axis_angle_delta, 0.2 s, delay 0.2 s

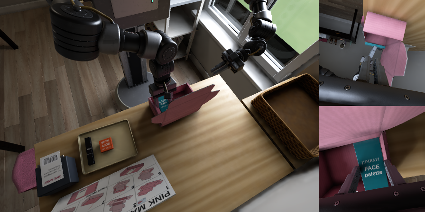R 526 -34 110, 24 0 -97, 1 -100 0, 55. L 495 256 165, 0 -92 -38, 100 1 -1, 10. Base. Camera 796 -209 720, -38 22 -90, 42 91 4

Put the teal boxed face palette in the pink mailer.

right position: 0.4 8.5 -0.2; rotation: 0.75 -0.63 0.22 0.3; gripper: 5.3
left position: 0.0 0.0 0.0; gripper: 1.0
base: 0.0 0.0 0.0
